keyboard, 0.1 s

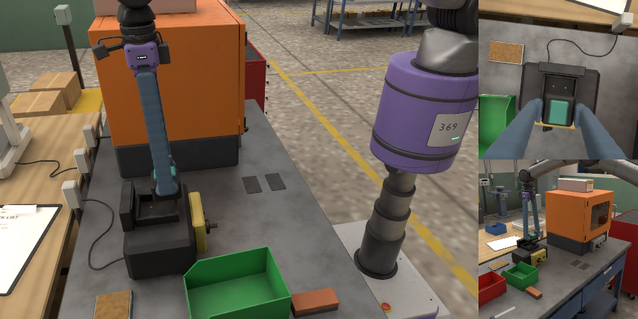R -171 480 677, 4 100 1, -20 0 98, 71. Camera 700, 0 55 84, 100 0 0

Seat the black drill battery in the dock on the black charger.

> a8 f4 s3 x10
